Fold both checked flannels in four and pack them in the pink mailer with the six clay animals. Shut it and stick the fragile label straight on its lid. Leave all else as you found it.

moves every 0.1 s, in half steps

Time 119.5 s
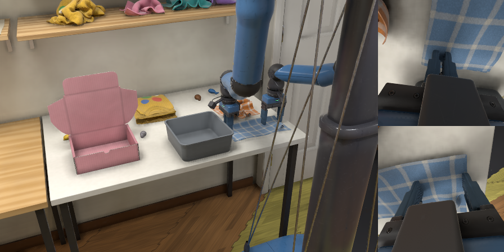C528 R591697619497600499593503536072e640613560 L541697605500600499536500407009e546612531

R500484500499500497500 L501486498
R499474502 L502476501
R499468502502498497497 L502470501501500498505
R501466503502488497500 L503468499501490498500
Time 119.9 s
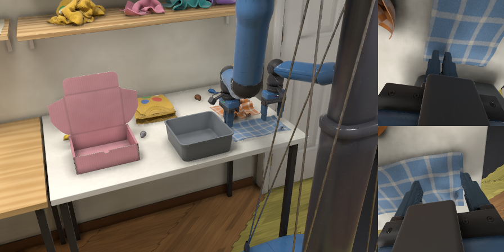C528 R591691619499600500593501538072e640613559 L542692606501600500537500407009e546612529

R501468503501478498494 L505468499500478500511
R501468510500470500500 L513470498500470500500
R503468518500466500491 L517470498500464500516
R502468524498464499500 L523470497500462500500
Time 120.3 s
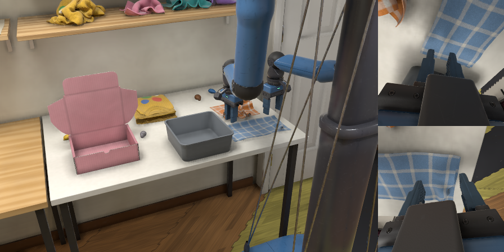C528 R591684622500600500581500559063e641613560 L545685605500600500559500419025e547613526

R502468529498462499497 L525472496500462500506
R501468533500462500500 L528474496500464500500
R501470533500464500497 L530474497500464500505
R501474533500464500500 L533478496500464500500
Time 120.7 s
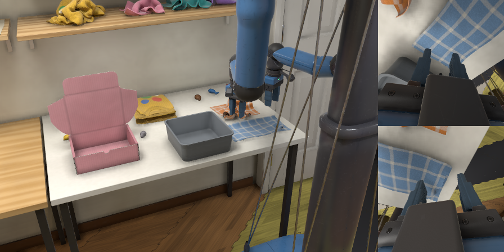C528 R592677629500600499561501579057e638612564 L551679604500600501579501439036e548613524

R500476532500464500497 L530482497498464499505
R499480530501464498500 L527486497498464499500
R498484527501464498500 L526488499500462500503
R498488524500464500500 L524490498500462500500
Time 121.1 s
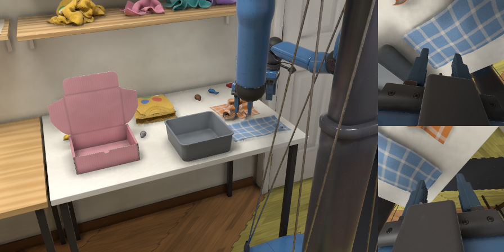C528 R591673636500600499536500593054e636611569 L557676604500600500593500464044e549613524

R496488523500464500495 L524492498500464500504
R494488522500466500500 L524494498500464500500
R494488522500466500500 L524494498500464500503
R494490522500464500500 L523494500501464498500
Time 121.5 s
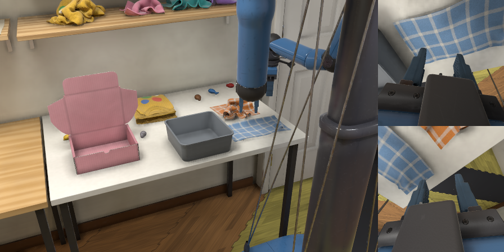C528 R590671641500600499510501600049e633610573 L562675603500600500600501491051e550613524

R491490523502464501496 L523496500501464498503
R490490522500466500500 L522496499500462500500
R491492520500466500500 L522496499500462500503
R492494518500468500500 L522498499500466500500
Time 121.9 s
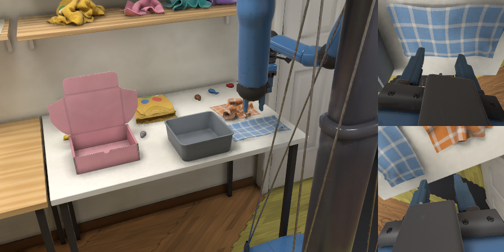C528 R588669645500600499483501599045e631608578 L567674603500600500598500520057e550613525

R491496516500472500497 L519498499500472500500
R492498514502478501500 L516498500500478500500
R494500510500484500500 L512500500500482500500
R497498505500490500500 L505500499499490497500
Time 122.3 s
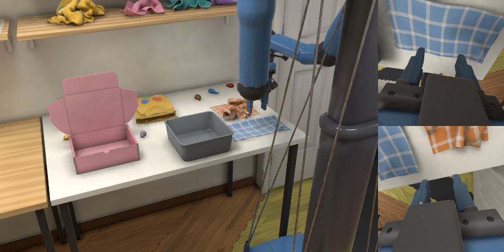C528 R586668648500600499468501595042e629607581 L571674603499600500594500535057e551613526

hold
L500500500500500500500
L500500500
L500504500
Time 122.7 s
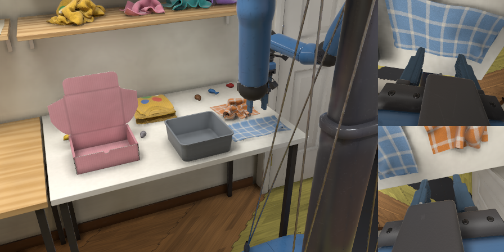C528 R586668648500600500467500594042e629607581 L571674603500600500593500536057e551613526

L500524504
L500546512500498500500
L502562517500496500500
L501570519500496500500
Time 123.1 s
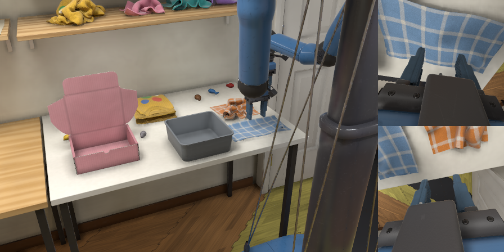C528 R586668648500600500467500594042e629607581 L571685606500600500593500537057e552612529

L499562513500496500500
L500548507
L500534500502498501500
L501524498
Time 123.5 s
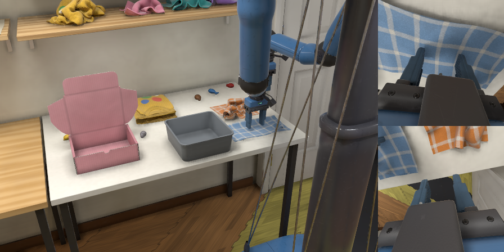C528 R586669648500600500467500594042e629607581 L571695607499600500592501539057e553611534

L501514498
L500506500
hold
hold
L500500500
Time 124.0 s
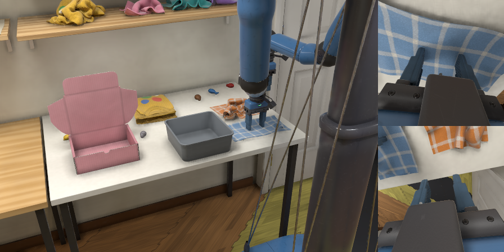C528 R586668648500600500467500594042e629607581 L571697607499600500592501539057e553611534

hold
hold
L500502500
L500504500
hold
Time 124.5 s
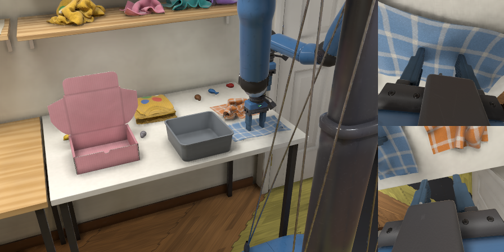C528 R586668648500600500467500594042e629607581 L571697607499600500592501539057e553611535

L500502500500500500497
L500504500
L498504499
hold
L498506499
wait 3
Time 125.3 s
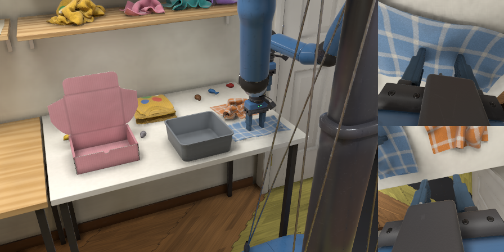C528 R586668648500600500467500594042e629607581 L571698608500600500592500539054e553611535

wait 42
L498506499500500500495
hold
hold
hold
hold
hold
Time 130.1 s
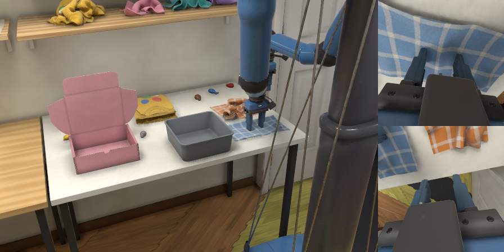C528 R586668648500600500467500594042e629607581 L571698608500600500592500539049e553611535

L501506498499500502496
hold
L499506497500500500497
L499508497500500500490
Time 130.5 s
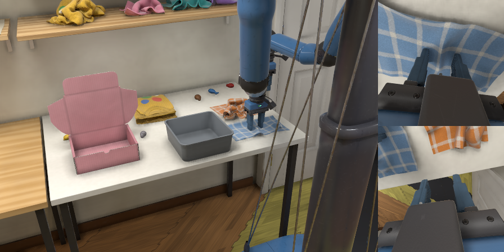C528 R586668648500600500467500594042e629607581 L571698608500600500592500539037e553611535

L499506497500500500497
hold
hold
hold
L499508497
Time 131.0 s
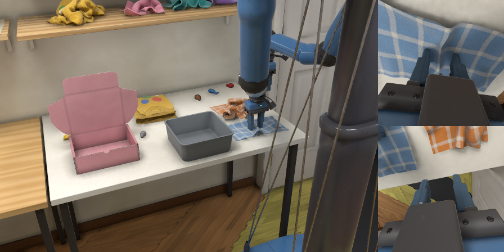C528 R586668648500600500467500594042e629607581 L571698608500600501592500539039e553611535

hold
L499506497499500502497
hold
hold
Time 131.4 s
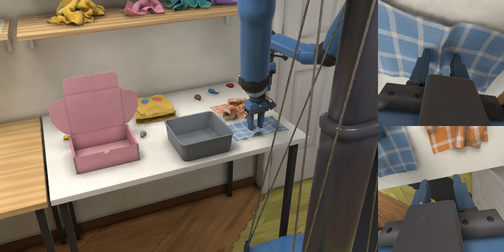C528 R586668648500600500467500594042e629607581 L571698608499600500592500539037e553611535

L499508497
L498508496498500499497
hold
L499506497499500502497
